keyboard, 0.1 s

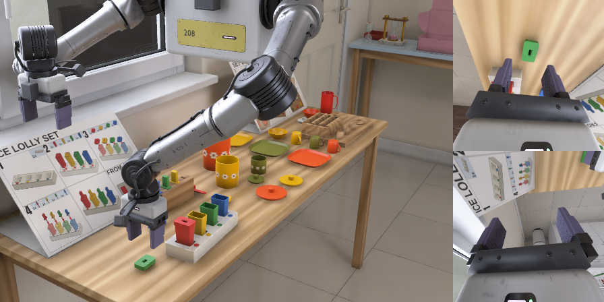R -405 411 1184, 0 100 0, 88 0 -48, 94. L -178 667 1098, 0 100 1, -85 0 52, 55. Base. Camera 747, 1 38 93, 100 -1 0

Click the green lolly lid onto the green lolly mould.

L> a1 f9 s1
